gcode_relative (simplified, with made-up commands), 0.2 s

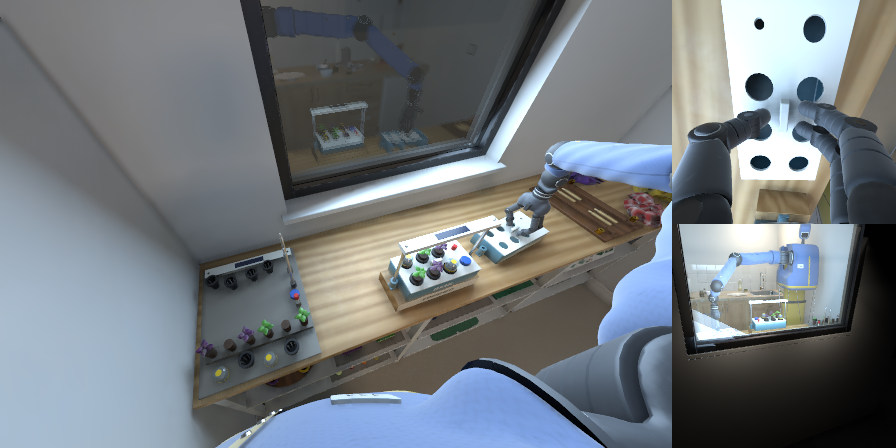R 646 -953 105, -3 -1 -100, -97 -25 3, 34, tips 0 -29 176, 15 28 178, -15 28 178. Base. Camera 135 -29 886, 66 -14 -74, -21 -98 -1

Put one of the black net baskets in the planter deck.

G91 G1 X3.2 Y14.3 Z20.4 A0.0 B0.0 C-0.5 S34.8
